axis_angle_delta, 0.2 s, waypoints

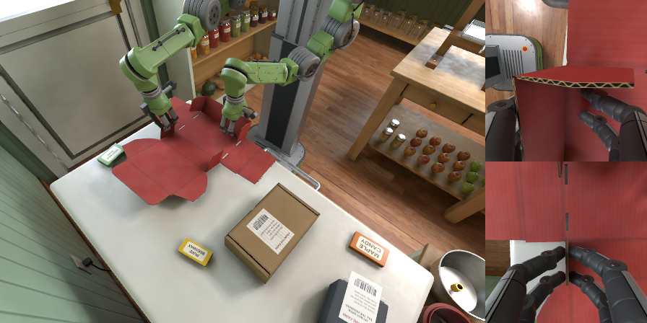R 646 -110 957, -14 0 -99, 0 100 0, 1, tips 18 -7 147, 18 10 147, -18 9 147, -18 -8 147. L 475 66 908, -3 0 -100, 100 1 -3, 36, tips 18 26 146, 18 -26 147, -18 -26 147, -18 26 146. Base. Camera 1011 468 1623, -49 -32 -81, -61 79 5

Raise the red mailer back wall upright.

right position: 0.0 -0.1 -0.1; rotation: 0.12 -0.99 0.00 2.0; gripper: 0.0; thumb: 0.0 0.3 -0.1; index: 0.0 -0.5 -0.2; middle: 0.0 -0.4 -0.2; ring: 0.0 0.4 -0.2
left position: -0.2 0.1 -1.1; rotation: 0.20 0.98 0.05 1.6; gripper: 3.9; thumb: 0.0 0.3 0.1; index: 0.0 0.0 0.0; middle: 0.0 0.0 0.0; ring: 0.0 1.5 0.3
base: 0.0 0.0 0.0
